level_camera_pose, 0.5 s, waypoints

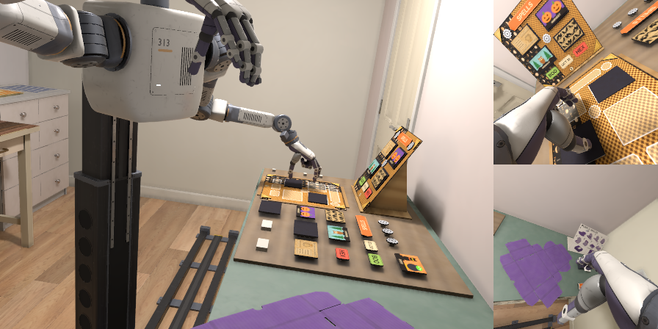R -33 39 669, 0 100 0, 82 0 -57, 96, tips 15 -12 123, 21 106 124, 4 106 125, -13 107 122, -28 104 102. L 266 456 1581, 2 100 -1, -99 2 13, 78, tips 15 0 125, 24 -94 125, 6 -94 125, -10 -40 66, -21 -39 60. Base. Camera 517, 3 26 96, 99 -10 0
R492510417500600500582500443096t500500500i500500500m500500500r500500500l500500500 L567614645502600499401502513078t500500500i500500500m500500500r500500500l500500500 B500500500

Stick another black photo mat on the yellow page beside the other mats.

L552613617500600500401500513079t500501500
